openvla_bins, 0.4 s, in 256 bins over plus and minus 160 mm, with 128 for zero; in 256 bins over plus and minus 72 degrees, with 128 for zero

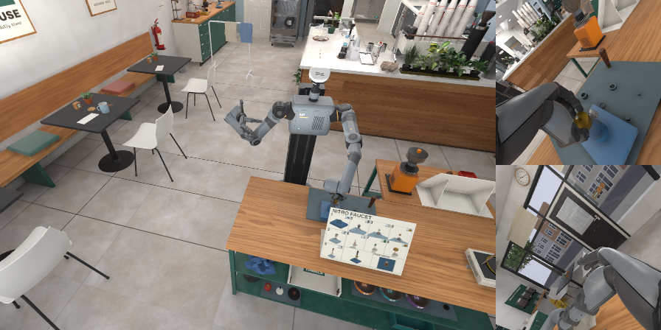R 44 -224 1453, 86 34 -39, -51 64 -58, 96, tips 17 -13 122, 29 106 123, 6 107 125, -18 107 121. L 535 212 1530, 0 76 66, -65 50 -57, 30, tips 16 -23 124, 26 -70 124, 6 -68 125, -13 -40 66. Base. Camera 1315, 0 -75 -67

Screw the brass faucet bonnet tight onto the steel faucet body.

128 128 128 128 128 128 255 128 128 128 128 128 128 128 128 128 128 128 128 128 128 128 128 141 140 35 128 126 128 128 131 129 128 129 128 128 128 124 128 128 128
